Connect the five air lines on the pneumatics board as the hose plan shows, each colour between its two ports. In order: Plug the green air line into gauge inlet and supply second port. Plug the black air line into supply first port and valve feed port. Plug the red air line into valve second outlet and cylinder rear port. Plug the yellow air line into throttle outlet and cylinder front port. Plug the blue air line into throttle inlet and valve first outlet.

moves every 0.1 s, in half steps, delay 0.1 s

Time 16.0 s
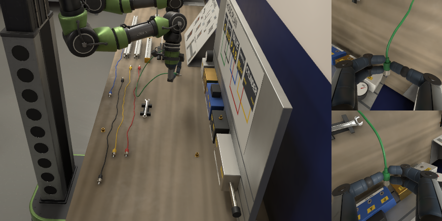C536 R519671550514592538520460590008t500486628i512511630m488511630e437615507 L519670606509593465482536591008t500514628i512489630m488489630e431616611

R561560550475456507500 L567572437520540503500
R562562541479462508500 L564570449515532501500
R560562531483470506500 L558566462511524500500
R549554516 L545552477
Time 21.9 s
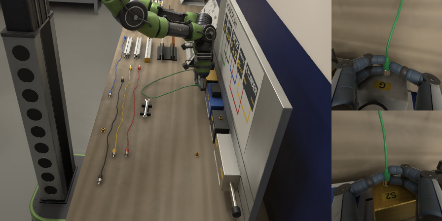C536 R547689559500597523491477597006t500488627i512511630m488511630e474598526 L547689594500597477506523597006t500512628i512490630m488489630e463607604

hold
hold
L493498498
L492498496
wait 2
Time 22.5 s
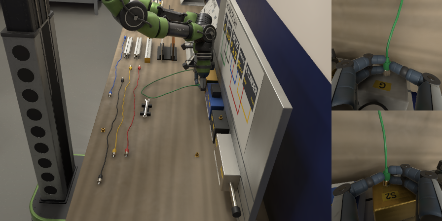C536 R547689559500597523491477597006t500488627i512511630m488511630e473598526 L547689593500597477505523597006t500512628i512490630m488489630e463608604

hold
R497498499t500510494i500491495m500490495 L495498498t500489493i500509495m500509495
R499498498t500504497i500497497m500497497 Lt500496497i500502498m500503498
R499496498t500496501i500505500m500505500 L497496499t500504501i500495500m500495500
R499494498t500493502i500508500m500507500 L497494499t500507502i500492501m500493501
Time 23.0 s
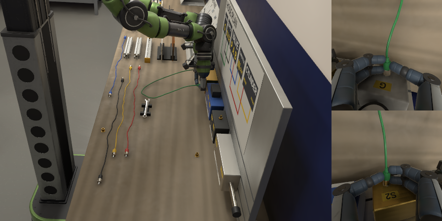C536 R547689559500597523491477597009t500486628i512512630m488512630e474598526 L547688593500597477505523597009t500514628i512489630m488488630e463607604

R499486496t500493502i500508500m500508500 L498488501t500507502i500492501m500492501
R497478492i500505501m500505501 L497480503500498500500t500505501m500495500
R488468485500504500500m500502500 L489468506t500501500i500498500m500498500
R477458472500508500500t500500501i500500501 L475458507500494500500
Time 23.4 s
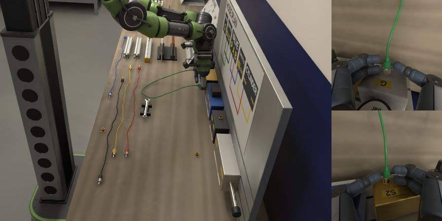C536 R547687559500597523491477597022t500480629i512519630m488519631e473599526 L546687594500597477505523597022t500520630i512481631m488481631e463608604

R457456441500520500500t500501500i500499500 L453454505498484501500
R440460411500530500500 L434454501498472501500
R425468387501542502500 L422462497498462501500
R417474377501548502500 L419470493498458501500
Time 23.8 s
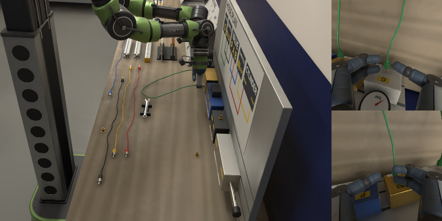C536 R540680548503597523504477597021t500481630i512518631m488519630e461607517 L539680594503597476494524597022t500520630i512481631m488481631e453611606

R415478371501550502500 L419478493498456501500
R417482371501550504500 L420484495499456503500
R426488367499550504500 L419494493499454503500
R435494364499548503500 L421502493496454501500
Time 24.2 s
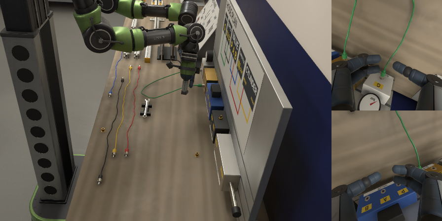C536 R528677528508597522529476593021t500481630i512518631m488519630e446613507 L527677593508597477472524593022t500520630i512481631m488481631e443614607

R449504359497546503500 L421512488496456499500
R458512356495544504500 L422520486494456500500
R464518354495542504500 L422530486494456500500
R464522354494540502500 L422536486494456500500
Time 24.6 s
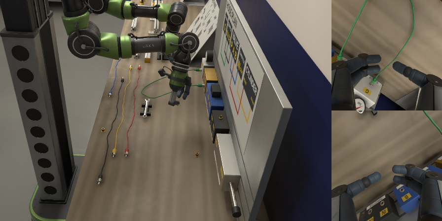C536 R522678509511597520548478585021t500481630i512518631m488519630e440615503 L517679591513596477453526584022t500520630i512481631m488481631e435615609

R458524356494540502500 L423538488494456500500
R451526360494540502500 L422536490494456502500
R442526364495540504500 L419534493494456502500
R434526366495540504500 L418532496497456503500
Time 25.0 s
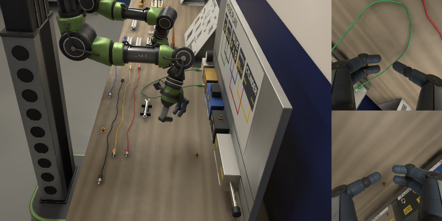C536 R515682485513598515567480571021t500481630i512518631m488519630e434615500 L504685589519596478433529568022t500520630i512481631m488481631e423616612

R425526370495540504500 L416532499498456505500
R416526375495542504500 L415530501498456507500
R410524382495542504500 L414526504500456506500
R402524389495542504500 L412524509501456508500
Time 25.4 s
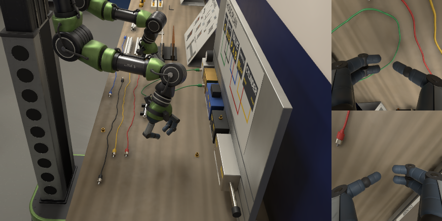C536 R506686467514598511580482558021t500481630i512518631m488519630e431616499 L493689589521596481420528553022t500520630i512481631m488481631e415615614

R394524396496542506500 L410522511503456509500
R386526403496544506500 L409520512504456511500
R380526412498544505500 L407516515504458511500
R373526421498544505500 L407514515505458513500
